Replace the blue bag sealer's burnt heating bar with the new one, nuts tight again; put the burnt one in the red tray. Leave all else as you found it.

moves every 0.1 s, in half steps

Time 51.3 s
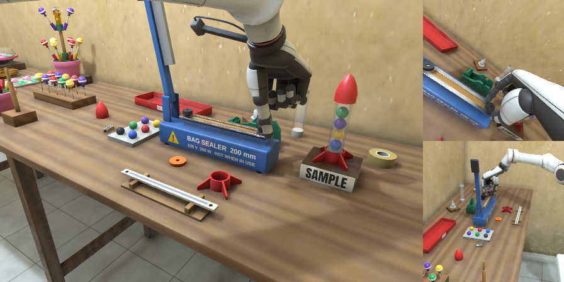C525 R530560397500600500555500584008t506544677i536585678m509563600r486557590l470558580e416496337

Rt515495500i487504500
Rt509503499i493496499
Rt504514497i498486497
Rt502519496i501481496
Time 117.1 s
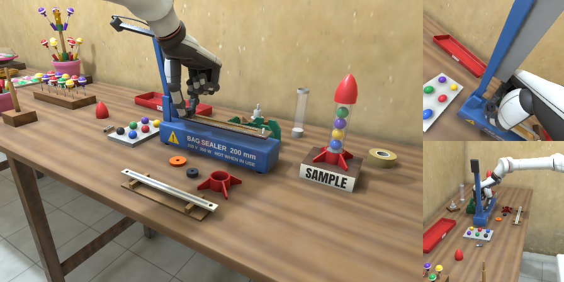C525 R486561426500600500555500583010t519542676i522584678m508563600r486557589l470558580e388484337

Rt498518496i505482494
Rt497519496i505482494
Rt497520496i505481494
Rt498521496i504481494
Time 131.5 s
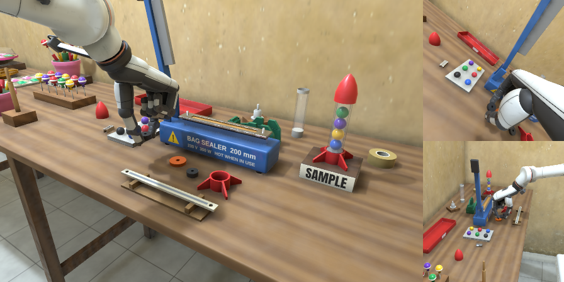C525 R462571404500600500555500584010t520543677i522585678m509564589r485561579l469560572e363481320

R496556498
R499546497
R499536497
R500520500
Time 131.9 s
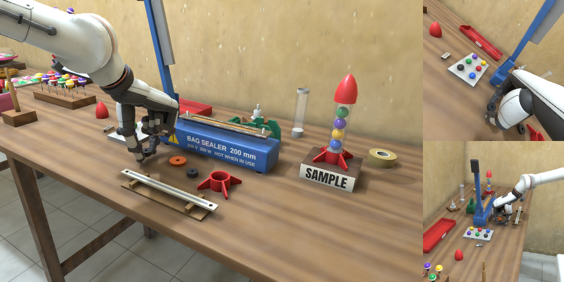C525 R462580403499600500555500584010t520543677i522585678m509564589r485561579l469560572e366481321

Rt502510497
hold
hold
hold
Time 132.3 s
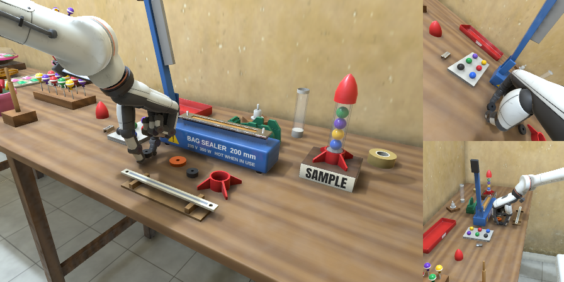C525 R462580404500600500555500584010t521543676i522586678m509564589r485561579l469560572e366481322

hold
hold
R502500501
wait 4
R499504497
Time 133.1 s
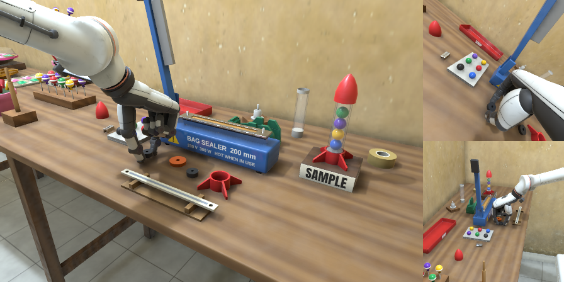C525 R462580404500600500555500584010t521543676i522586678m509564589r485561579l469560572e367481322

R499508497
R500510500
R500500500
hold
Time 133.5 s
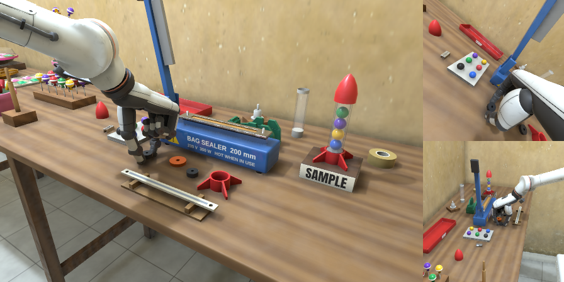C525 R462581404499600500555500584010t521543676i522585678m509564589r485561579l469560572e367480322

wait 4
Rt501509498i501493498
Rt500504499i500497499
Rt500499500i500501500
Ri500501500
Rt500498500i500502500
Rt500498500i499502500
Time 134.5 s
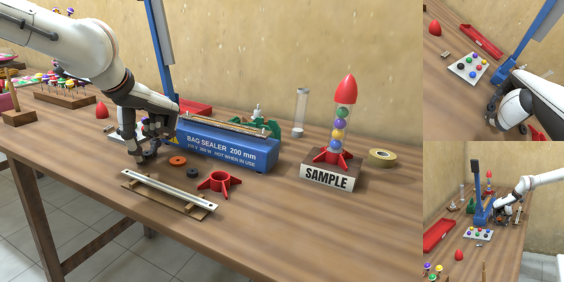C525 R462581404500600500555500584013t521541676i522587678m509564589r485561579l469560572e367480322

Rt500495500i499505500m500500501r500500501l500500501
Rt500495500i499508500m500500503r500499502l500499502
Rt501495500i499509500m500498510r500497509l501497507
Ri500508500m500499507r500498506l502497509
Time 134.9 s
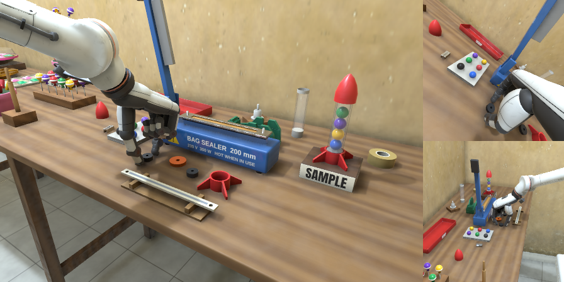C525 R462581404500600500555500584021t521536676i521594677m509563593r486559583l468558575e367480322

Ri500506501m500499510r501496506l501499505
Rt500502500i500502500m500500509r500499507l501499506
R500498500t501517497i502486497m500499505r500500504l501499502
R500484500t503533491i504469491m500500498r500502499l501500499
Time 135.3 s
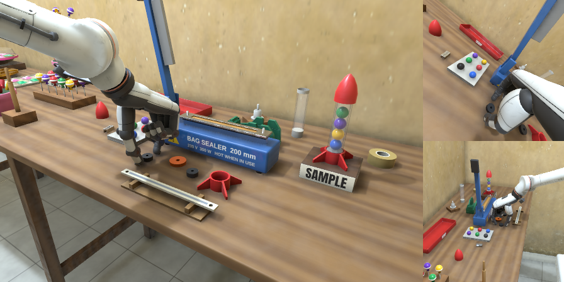C525 R462581404500600500555500584019t521539676i522596677m509562604r486557592l470556583e367481322

R500466500t505543484i507458484m500500495r500500496
R500444500t504532488i505469488m500500495r500500496l501501496
R499432497t498477506i497522507m500500503r500500503l500500503
R501434498m500499505r500501505l500499502
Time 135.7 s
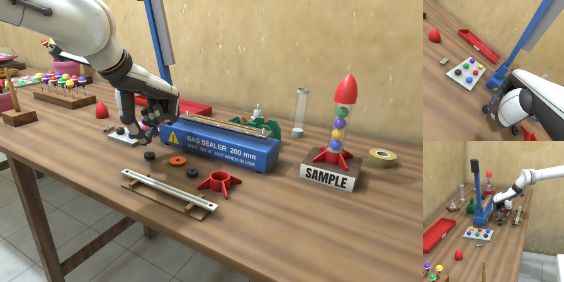C525 R462570404500600501555500584000t523559671i525575672m509562599r486557588l470557580e364481320

R500452500t498478506m499500506
R500474500t499491502r500500503l500500502
Rl500500502
hold
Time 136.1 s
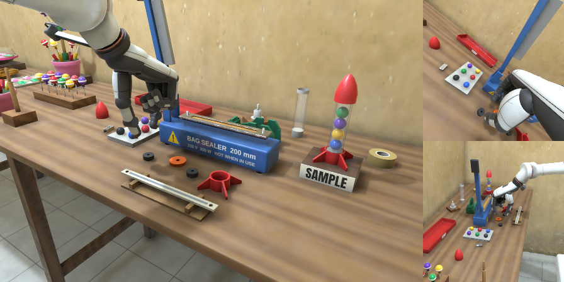C525 R462564404500600500555500584019t521538677i522595678m509562605r486558594l469556584e363481319

hold
hold
Rt500496501i499506501
Rt499482503i498522503
Rt500464502i499539501
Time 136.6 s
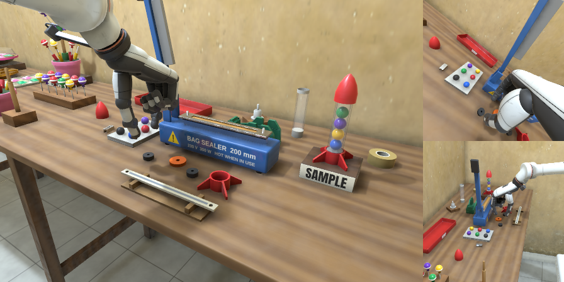C525 R462564404500600500555500584028t521532678i521603680m509562605r486558594l469556584e363481319

Rt501460500i500542498
Rt501464496i501530496
Ri501516497
hold
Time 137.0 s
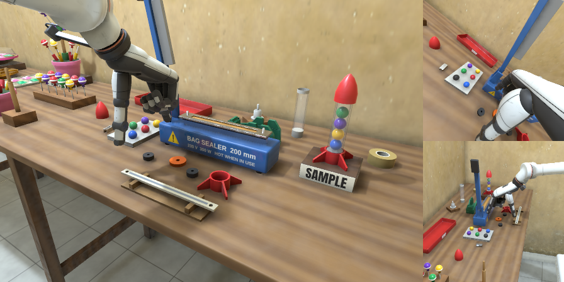C525 R462564404500600500555500584095t521487676i521646677m508562605r486558594l469556584e363481319

hold
Ri500501500
hold
hold
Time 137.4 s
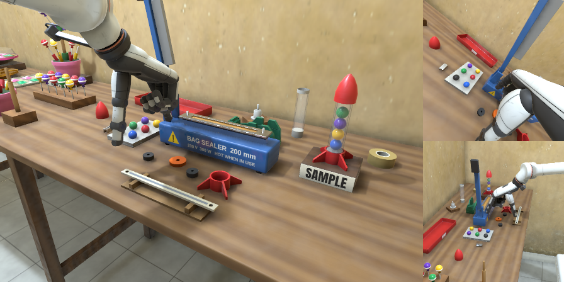C525 R462564404500600500555500584099t521485675i521649676m508562605r486558594l469556584e363481319

R498490499t500506502i500498501
R498482499t500511501i500493502
R500474500t500515501i500489502
R504470500t500511500i500488501
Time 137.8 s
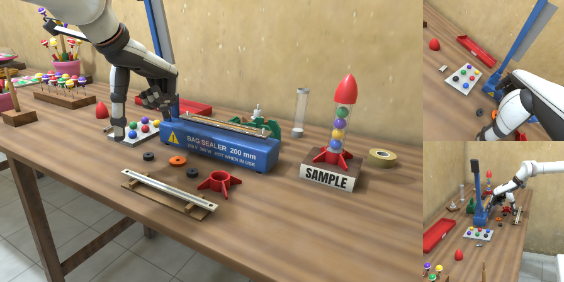C525 R462560404500600500555500584085t522496677i522641678m508562605r486558594l469556584e362481319

R516468503t500510500i500488500
R531472505t500512500i500490500
R546484509t500512500i500489500
R556494512t500511500i500489500
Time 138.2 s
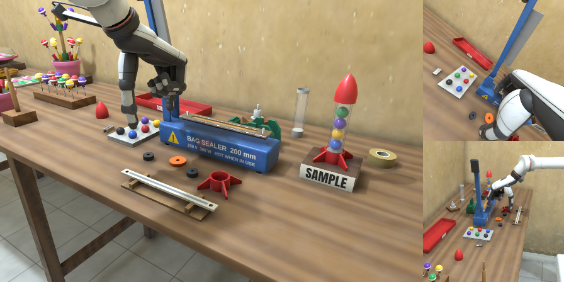C525 R468555405500600500555500584063t522510677i522627678m508562605r486558594l469556584e367480322

R561498511t500510500i500490500
R561500510t500509496i500489497
R561500510501502498500t500509492i500489490
R561500511t500509485i500488484
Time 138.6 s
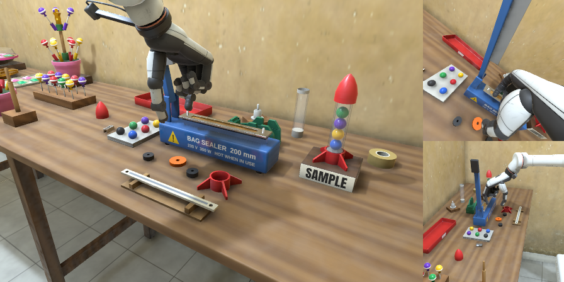C525 R482555407499600500555501584043t522522673i522611675m508562605r486558594l469556584e378481328

R559498511t501508485i502489482
R559498511t500503492i501496491
R559498511t501505492i501497494
R559500511t501503496
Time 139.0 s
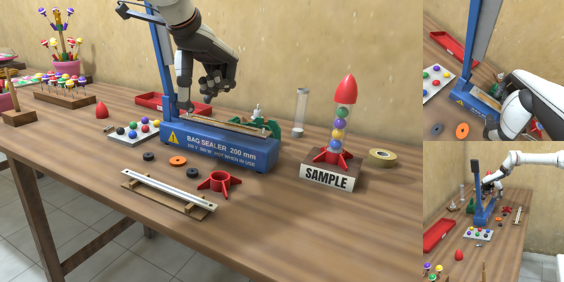C525 R495555410499600500555501584030t522530659i523601658m508562605r486558594l469556584e390484334

R552502510t501503495
R542504508
R531512505
R521518503
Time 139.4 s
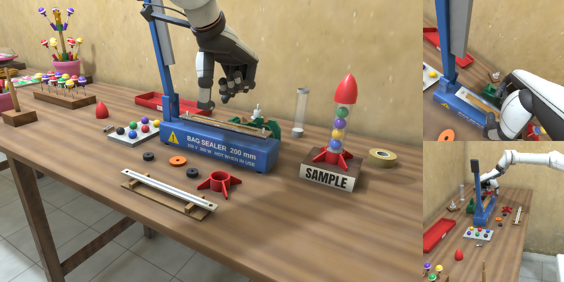C525 R505556412499600500555501584027t523533654i523600656m508562605r486558594l469556584e399487337

R510520502
R502512501
R498506499
hold
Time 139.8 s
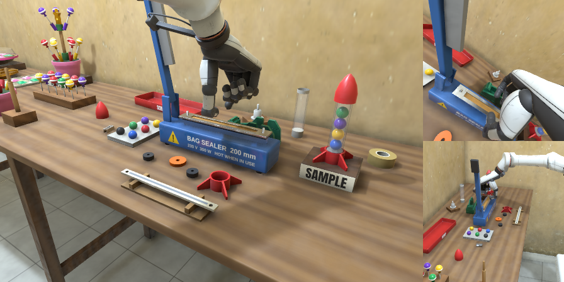C525 R507560412500600500555500583027t523533654i523600656m508562605r486558594l469556584e400488338

hold
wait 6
R497498497
hold
R498498499
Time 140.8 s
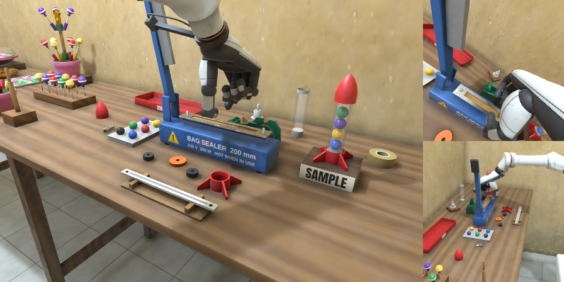C525 R507560412500600500555500583027t523533654i523600656m508562605r486558594l469556584e400487338

hold
hold
R498512499
R498528499
R498534499
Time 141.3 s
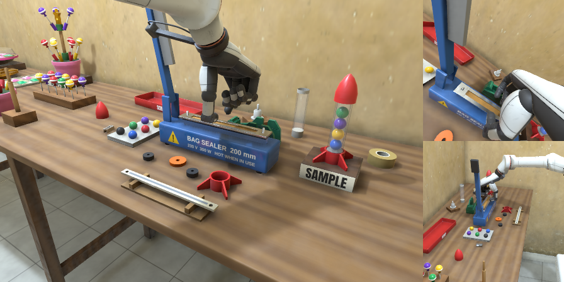C525 R507564412500600500555500583027t523533654i523600656m508562605r486558594l469556584e400488338

R498530499
R498516499
R498504499
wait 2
Rt501507500i501495500
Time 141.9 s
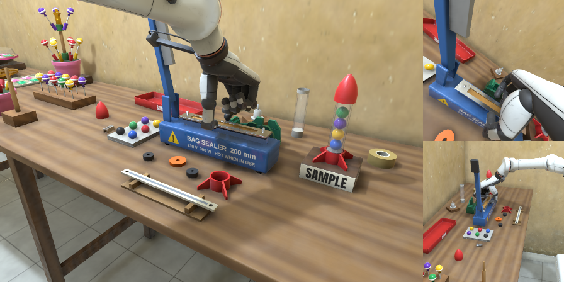C525 R507567412500600500555500583027t523533654i523600656m508562605r486558594l469556584e400488338

hold
hold
Rt500499500i500495500
Rt500497500
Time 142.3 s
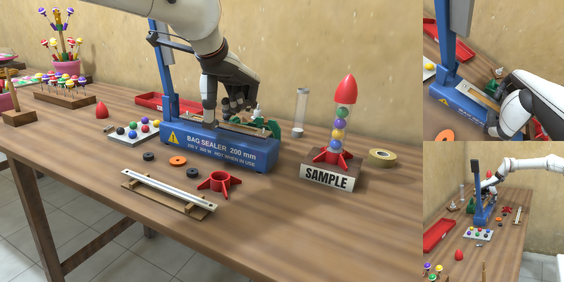C525 R507567412500600500555500583018t524538654i524595656m508562605r486558594l469556584e400488338

Ri500495500
Ri501495500
Ri501495500
Ri501495500
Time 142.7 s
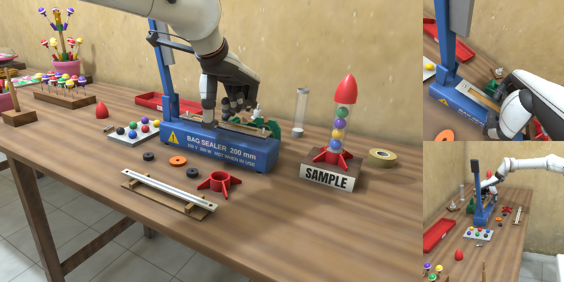C525 R507567412500600500555500583019t524536654i525590657m508561605r486558594l469556584e400488338

Rt500504500i500499499r500500499
Rt500506499i500498498m500500498r500500497l501500498
Rt500507499i500497498m500500496r500500496l501500497
Rr500500496
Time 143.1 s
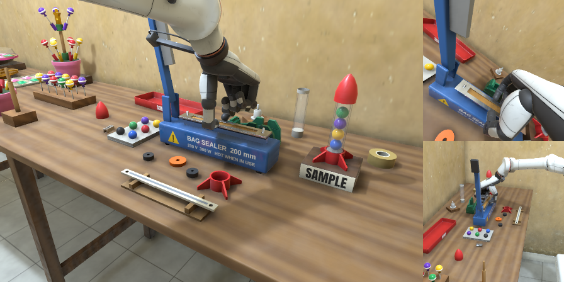C525 R507567412500600500555500583016t524538655i525589656m508561603r486558591l470556582e400488338

Rt501506499i501496499m500500497l500500498
Ri501495498m500501497r499501497l500501498
Rt501507498i501494498l500501498
Rm500501497r500501497l500501498
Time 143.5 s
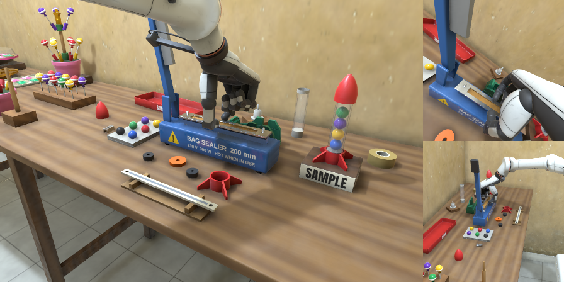C525 R507567412500600500555500583016t524538655i525589656m509562598r486558588l469557579e400488338

Rt501508497i501493497l501500498
hold
Rt501510497i501492497m501500498r500501498l501500498
hold
Rt501511496i501491496m500500497r499501498l500501498
hold
Rt501512496i501490496m500500498r499501498
Ri502489495m500500498r500501498l500500499
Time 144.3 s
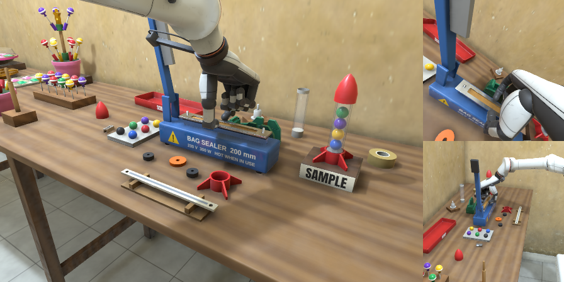C525 R507567412500600500555500583016t524538655i525589657m509563593r486560583l469558575e400488338

Rt501513495i502488495r500501498l500500498
hold
Rt501515495i502487495m500501498r500501498l501501498
hold
hold
Rt502515494i503487494m500500499r500500499l501498502
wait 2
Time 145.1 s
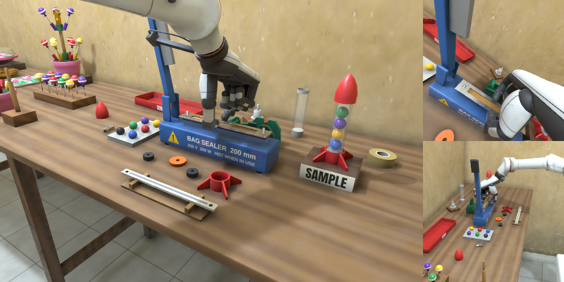C525 R507567412500600500555500583016t524538655i526589657m509564590r486561581l470557574e400488338

Rl502499502
Rl502499502
Rl502499502
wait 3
R498498499
R498496499
R498492499
R498486499
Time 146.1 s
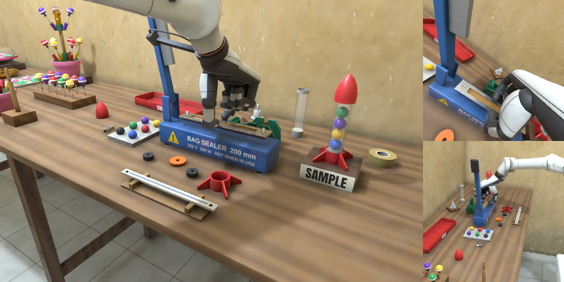C525 R507566412500600500555500583016t524539655i526589657m509564590r486561581l471556576e400488338

R498484499
R498484499
R498486499
R498486499
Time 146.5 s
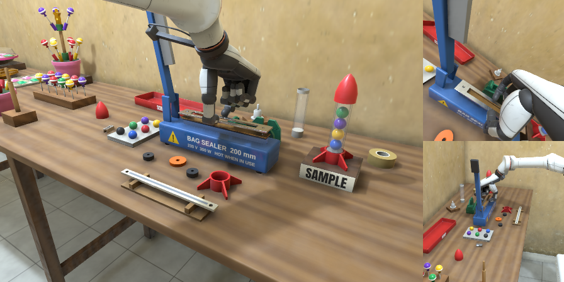C525 R507564412500600500555500583016t524539655i526589657m509564590r486561581l471556576e400488338

R498486499
R498486499
R498488499
R498492499
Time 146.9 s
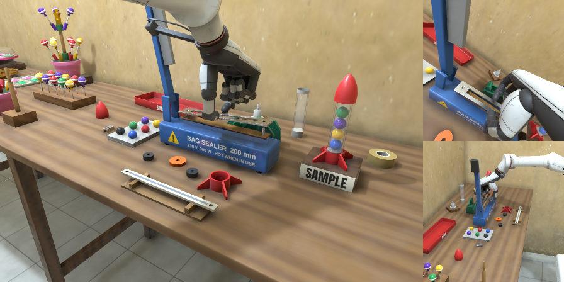C525 R507562412500600500555500583016t524539655i526589657m509564590r486561581l471556576e400487338

hold
hold
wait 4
R498494499
R500492500
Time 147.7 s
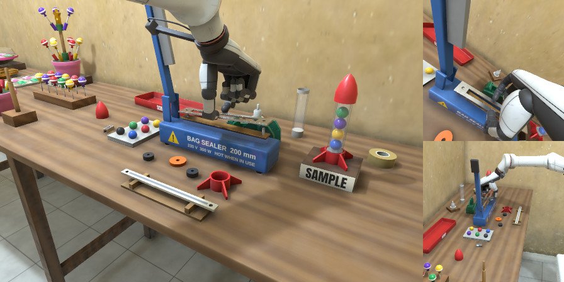C525 R507561412500600500555500583016t524539655i526589657m509564590r486561581l471556576e400487338

R500488500
R498486499
R498488499
hold
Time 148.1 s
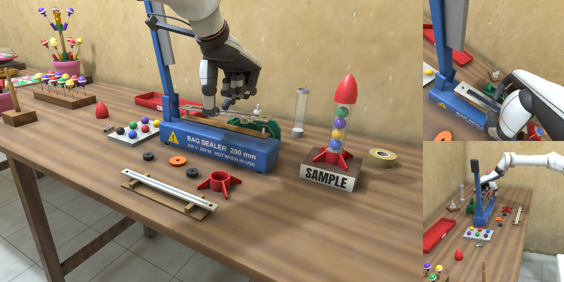C525 R507560413500600500555500583016t524539655i526589657m509564590r486561581l471556576e400487338

hold
hold
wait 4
R500480496
R503466488
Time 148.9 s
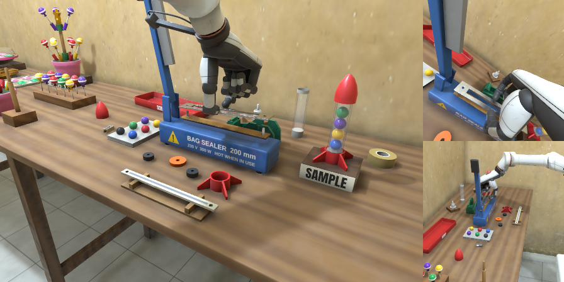C525 R507557412500600500555500583016t524539655i526589657m509564590r486561581l471556576e400487338

R517466466
R532476442
R544488419501500503500
R548494410
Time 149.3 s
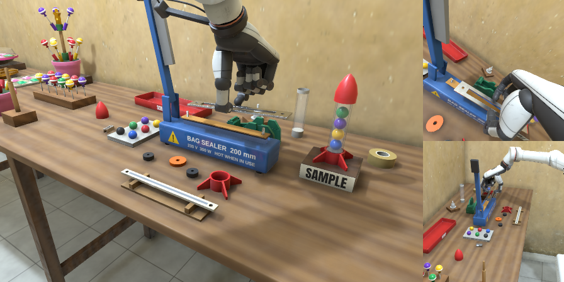C525 R515554399499600501555500583016t524539655i526589657m509564590r486561581l471556576e402488335

R549498408501500503500
R549498408501500503500
R551500409501500503500
R551500409
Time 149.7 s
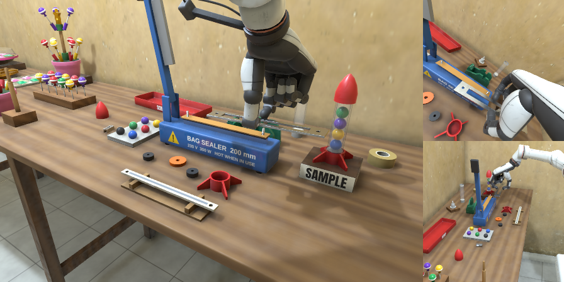C525 R526554379497600502555500584016t524539655i526589657m509564590r486561581l471556576e411491331

R547506414501500503500
R542516420
R538528429
R534536438500500500500
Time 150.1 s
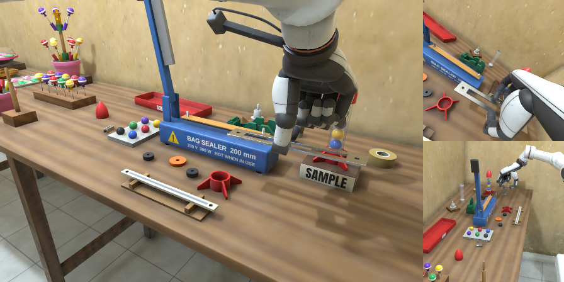C525 R535559362496600503555500584016t524539655i526589657m509564590r486561581l471556576e420497326

R526544450
R519550462
R513552471499502502500
R509552480
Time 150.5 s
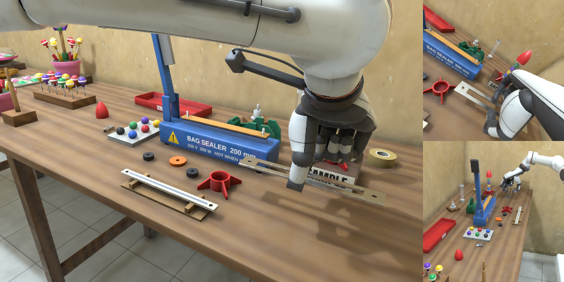C525 R540570354494600504555500583016t524539655i526589657m509564590r486561581l471556576e426501323

R506550487
R502548490
R501544494
R499542497
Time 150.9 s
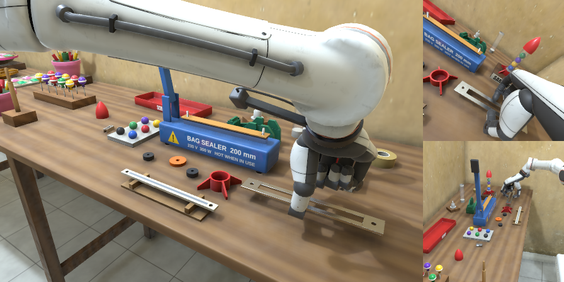C525 R541581352494600503555500583016t524539655i526589657m509564590r486561581l471556576e428503322

R498538499
R498528499
R498516499
hold
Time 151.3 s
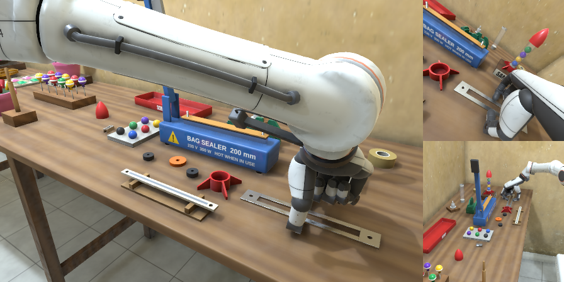C525 R541587352495600503555500583016t524538655i526589657m509564590r486561581l470555576e429504322

hold
Rt501511496i501490496l500499501
Rt500504499i500497499
Rt500499500i500501500r500500499l500501500
Rt500498500r501500500l501501500
Rt500497500i500503500r500500501
Rt500497500i500503500r499500500l501500500
Rt499494500i499507500m500499502r499499502l500500501
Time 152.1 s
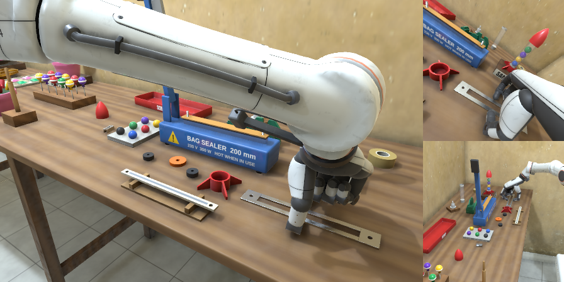C525 R541587352495600503555500583021t524536655i526592657m509564590r486560581l470556576e429504322

Rt499494500i498508500m500499508r499500504l500500502
Rt499496500m500498510r500500506
Rt500500499i499505500m500499510r500499506l501500502
Rt500502500i499503500m500500507r500500505l501500502
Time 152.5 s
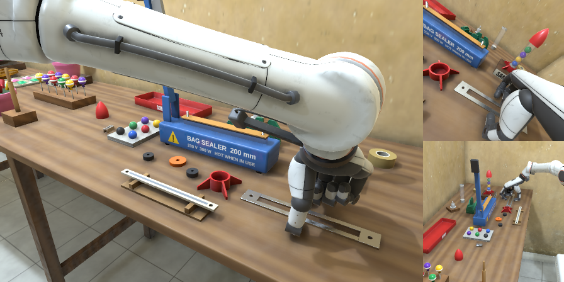C525 R541587352495600503555500583027t523532655i524600657m509561601r486559588l470556579e429504322

Rt500502500m500500505r500500503l500500502
R498496499r500500503l500500502
R498482499t500501500i499501500l500500502
R497464501i500499500l501500502
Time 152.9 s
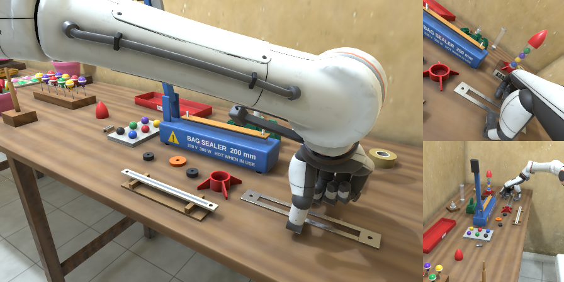C525 R541585352495600504555500583027t523533655i523601657m509561605r486559591l469555581e429504322

R496440505r500499502l501500503
R494424508
R487412520r500499501l500500502
R478414534r500499501
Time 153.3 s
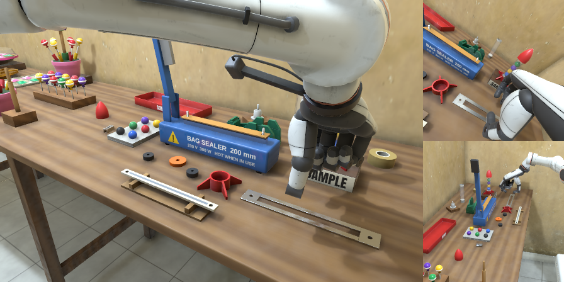C525 R539568355495600503555500583026t523533655i523600656m509561605r486558593l470555584e426501323

R468422552499498497500m500500501r500499501
R459436569
R452456579498500499500
R449474587498500499500
